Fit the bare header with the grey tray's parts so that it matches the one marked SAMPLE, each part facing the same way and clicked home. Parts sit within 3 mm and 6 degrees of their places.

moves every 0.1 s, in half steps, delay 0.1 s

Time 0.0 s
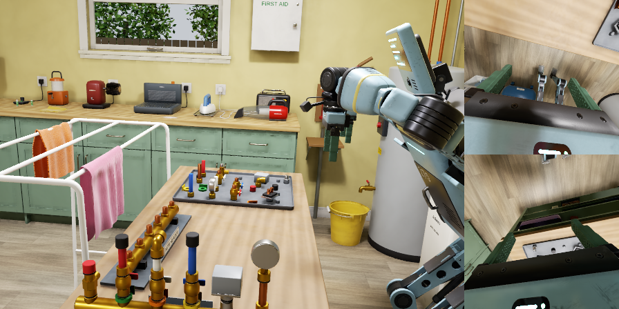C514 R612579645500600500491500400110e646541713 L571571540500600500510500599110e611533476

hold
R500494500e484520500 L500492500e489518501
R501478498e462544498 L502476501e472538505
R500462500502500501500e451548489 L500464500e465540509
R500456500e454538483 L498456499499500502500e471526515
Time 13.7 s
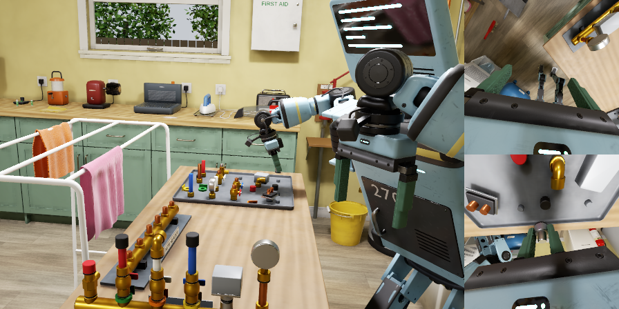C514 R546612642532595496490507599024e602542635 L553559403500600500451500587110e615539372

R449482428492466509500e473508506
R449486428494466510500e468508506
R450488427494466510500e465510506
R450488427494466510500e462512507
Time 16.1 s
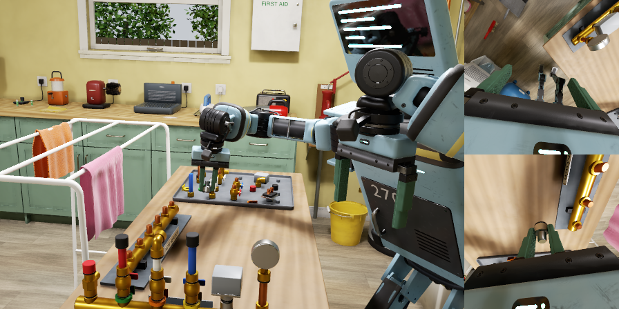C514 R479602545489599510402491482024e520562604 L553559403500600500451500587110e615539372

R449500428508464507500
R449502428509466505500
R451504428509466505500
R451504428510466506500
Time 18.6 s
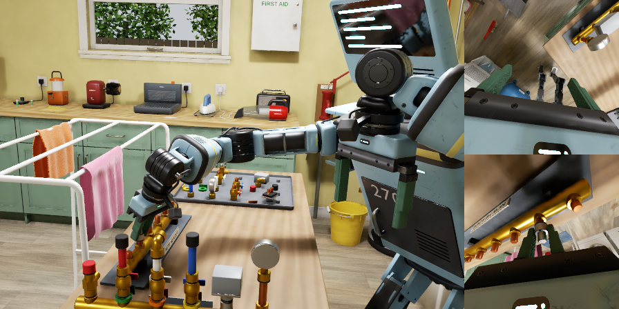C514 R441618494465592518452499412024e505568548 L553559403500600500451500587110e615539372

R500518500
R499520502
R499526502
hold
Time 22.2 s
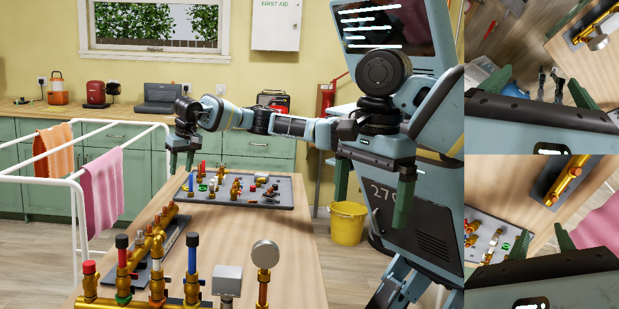C514 R460597578489599512421498439049e529559614 L553559403500600500451500587110e615539372

R522510599494516495500
R522512599494514495500
R521514601494514495500
R522516599494514495500
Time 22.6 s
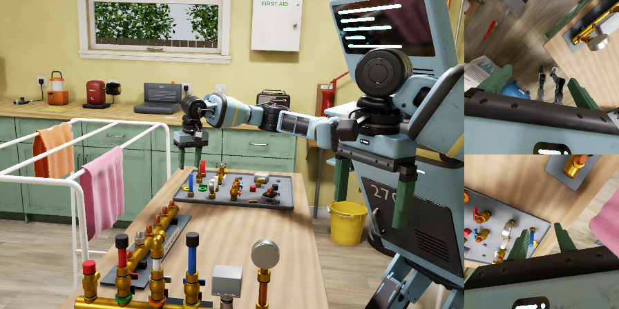C514 R464600601494599509414499449049e539557623 L553559403500600500451500587110e615539372

R523520598493514496500
R522524596493514496500
R520530595494514498500
R520538592494512498500e524502515
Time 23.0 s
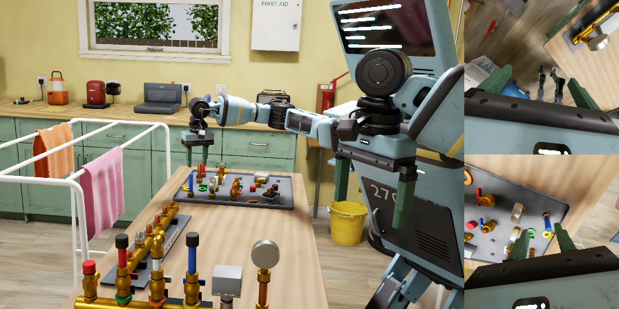C514 R469605622497600503409499458049e547555628 L553559403500600500451500587110e615539372

R518546588494512498500
R514556571494510498500
R510564549497508497500
R506560527
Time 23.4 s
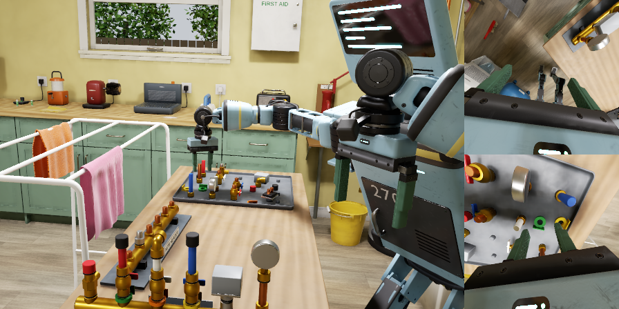C514 R472617638499600499406499466049e549556629 L553559403500600500451500587110e615539372

R503550508
R502534501
hold
hold
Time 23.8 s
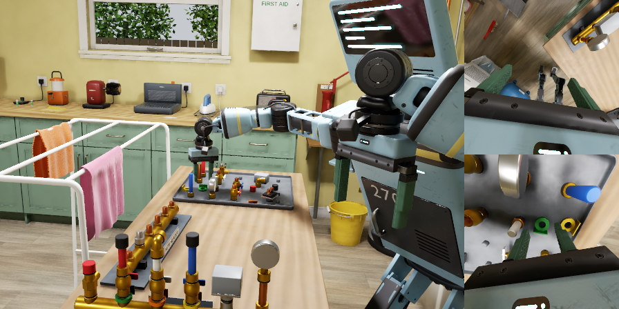C514 R473625639499600500406499466049e548557629 L553559403500600500451500587110e615539372

hold
hold
R500512497500496500500
R500526497500490500500
R500532497
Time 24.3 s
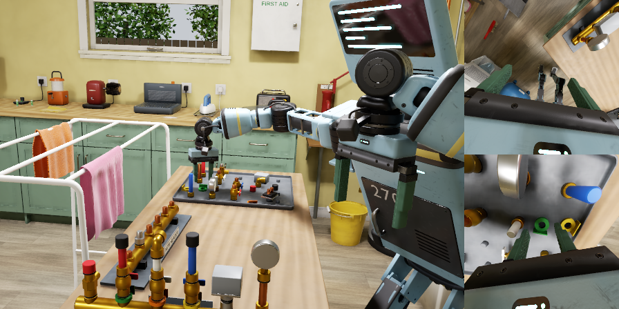C514 R473627638499600500407499464049e548557628 L553559403500600500451500587110e615539372

R501530498
R500528500
R502524501
R502516501
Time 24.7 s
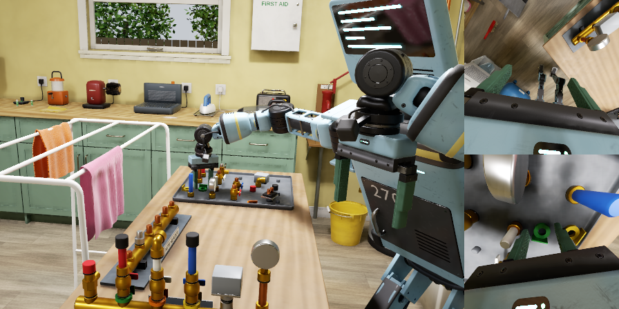C514 R473633638499600500408499462049e547558628 L553559403500600500451500587110e615539372

R500506500
R498502499
R500500500500498500473
R500500500
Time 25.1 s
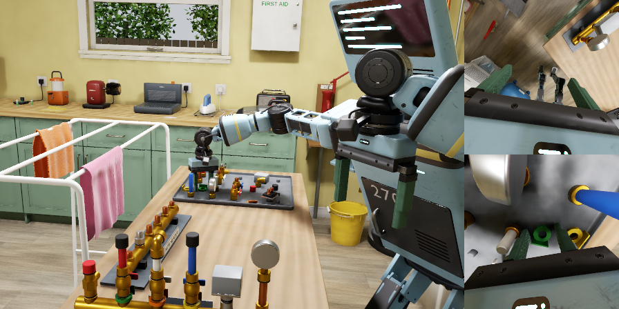C514 R473635638499600500408499462049e546558628 L553559403500600500451500587110e615539372

hold
hold
R500498500
R500490500
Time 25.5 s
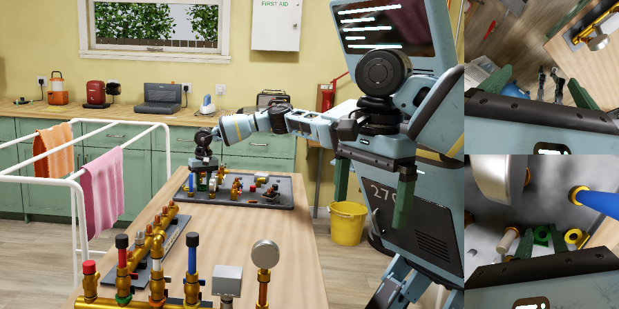C514 R473635638499600500408499461033e546558628 L553559403500600500451500587110e615539372

R500478500
R500464500
R500456500
R500460500
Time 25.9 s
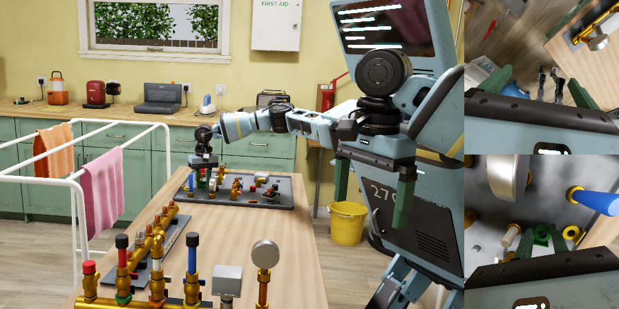C514 R473629638499600500408499461033e548557629 L553559403500600500451500587110e615539372

R500472500
R500486500
hold
hold
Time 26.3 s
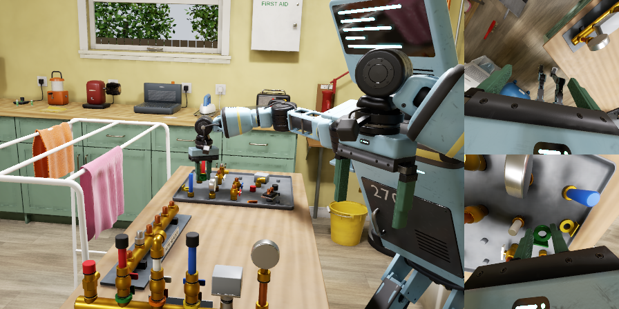C514 R473624638499600500408499461033e549556629 L553559403500600500451500587110e615539372

R500480500
R500460497500502500500
R496444486500508500500
R491438471500516500500e497504500
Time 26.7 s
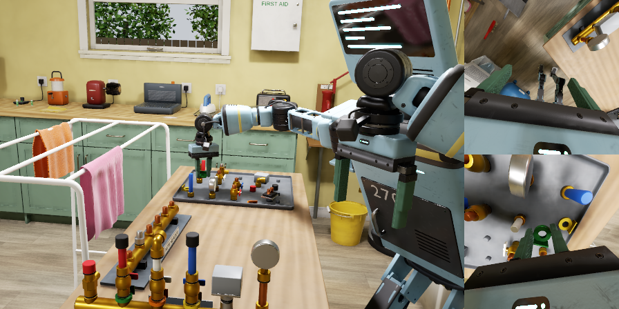C514 R473618638499600500407499462033e550555629 L553559403500600500451500587110e615539372

R485446450500524500500
R483458434500530500500
R481472430501534498500
R480482429500536500500
